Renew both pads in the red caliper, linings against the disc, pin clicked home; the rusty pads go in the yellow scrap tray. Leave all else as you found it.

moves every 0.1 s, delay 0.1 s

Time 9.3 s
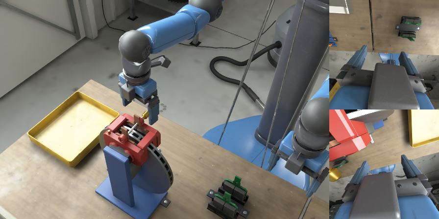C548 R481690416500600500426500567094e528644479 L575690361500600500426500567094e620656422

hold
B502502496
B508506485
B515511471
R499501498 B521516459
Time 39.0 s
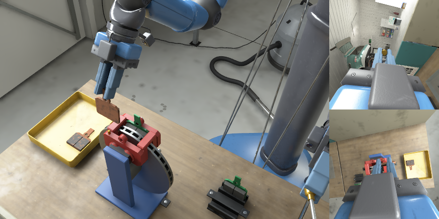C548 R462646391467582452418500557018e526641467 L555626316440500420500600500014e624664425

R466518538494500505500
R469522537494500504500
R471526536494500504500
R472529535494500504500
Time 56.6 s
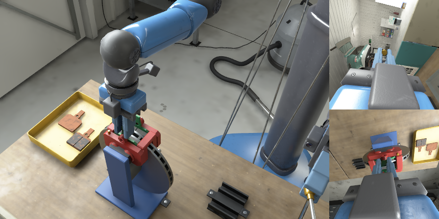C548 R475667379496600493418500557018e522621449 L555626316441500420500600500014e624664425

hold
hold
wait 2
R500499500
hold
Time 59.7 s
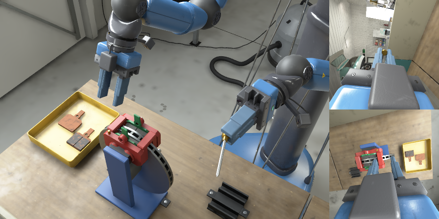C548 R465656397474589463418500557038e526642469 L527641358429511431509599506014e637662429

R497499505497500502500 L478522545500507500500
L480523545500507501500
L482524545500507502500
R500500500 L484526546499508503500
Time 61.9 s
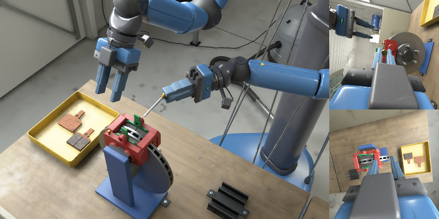C548 R464656399472587460418500557038e527645473 L498671414410501456501600501014e628664420

L495499492
L494500491
L493500490
L491500486
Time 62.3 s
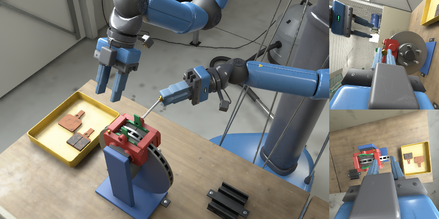C548 R464656399472587460418500557038e527645473 L496671410410502456501600501014e626664420

L489499483
L487499481
L487500481
L488500482500499500500
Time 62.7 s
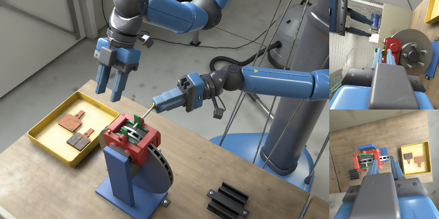C548 R464656399472587460418500557038e527645473 L491671403410501456501600501014e623664421

L486500479
L485500478
L485500478
L486500479
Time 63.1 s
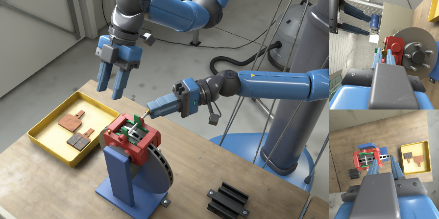C548 R465655400472587459418500557038e528645473 L488671399410501457501600501014e620664422

L488500482
L492500487
L494500490
L497500495
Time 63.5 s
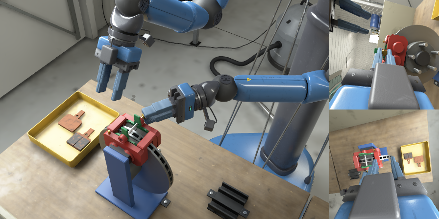C548 R464655400472587459418500557038e527645473 L485671395410501457501600501014e618664421

L500500500
L501500501
hold
hold
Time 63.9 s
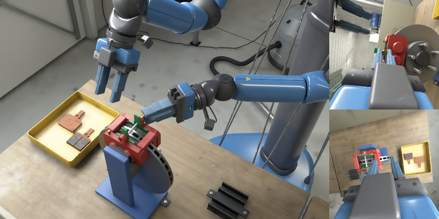C548 R463656398472587460418500557038e527645473 L485671395410501456501600501014e618664421

L501499501500500500500 B500500500
hold
hold
hold
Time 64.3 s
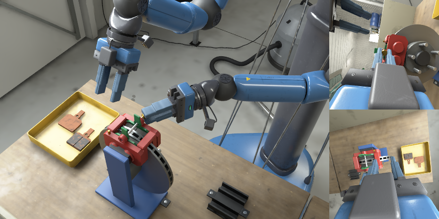C548 R464656398472587460418500557038e527645473 L485671395410501456501600501014e618664421

L501499501500500500516
hold
hold
hold
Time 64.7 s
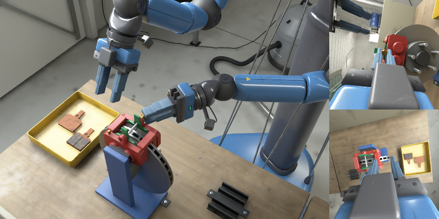C548 R464656398472587460418500557038e527645473 L485671395410501456501600501025e618664421

R500499500500500500510
R498496502 L506500503
R494492505500500500529 L513501506500499500514
R491488508 L522500511
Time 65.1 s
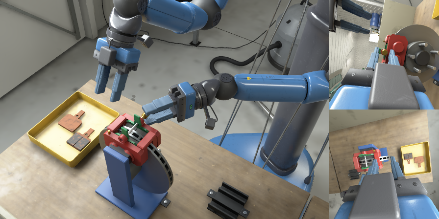C548 R463655399472587460418500557040e527645473 L487671396410501456501600501030e619664421

R489485509500500500521 L531499515500500500522
R490486508 L535499518
R492490506 L535499517500500500517
R496495503 L527499513
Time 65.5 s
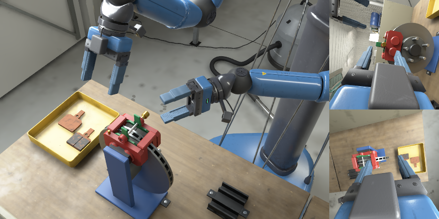C548 R459650402472587459418500557076e523643472 L499671402411502455501600501066e631663420

L518499509
L509499505
hold
hold
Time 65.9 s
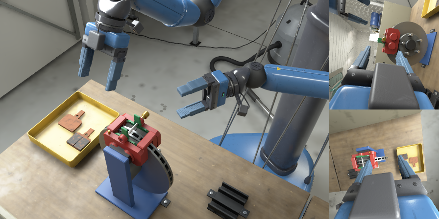C548 R458648403472587459418500557076e522642472 L508670406411502455502600501075e639662418

hold
hold
R500499500 L500500500
hold
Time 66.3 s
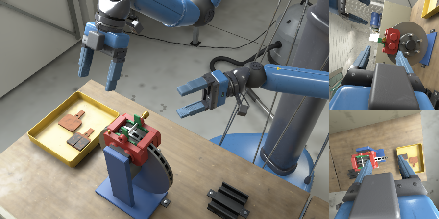C548 R458649403472587459418500557076e522642472 L508670406411502455501600501075e639662418

hold
hold
hold
hold
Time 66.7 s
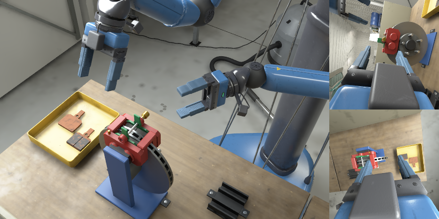C548 R458648403472587460418500557076e522642472 L508671406411502455501600501075e639662418

hold
hold
hold
hold
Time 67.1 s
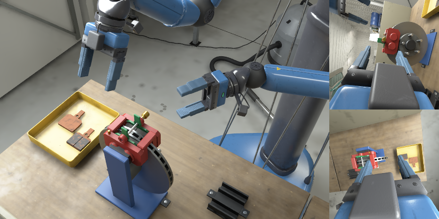C548 R458648403472587460418500557076e522642472 L508671406411502455501600501075e639662418

done
